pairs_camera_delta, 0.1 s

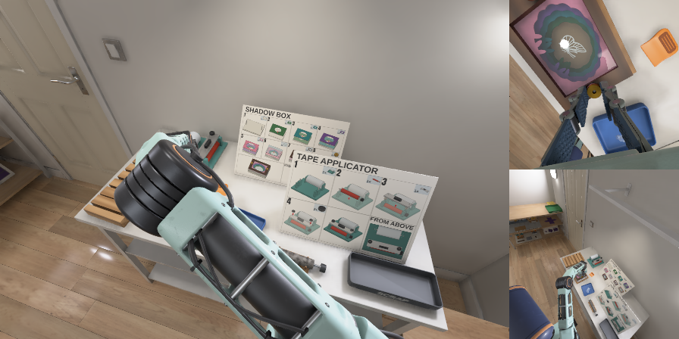R -200 126 820, 0 69 73, 53 -61 58, 24. Base. Head 17 46. Camera 767, 0 -70 -72

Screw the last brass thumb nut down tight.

position x=+1 y=+0 z=+0 rotation rx=+0.0 ry=+19.2 rz=+19.7 grip=-12 | base forward=+0 left=+0 turn_left=+0.0
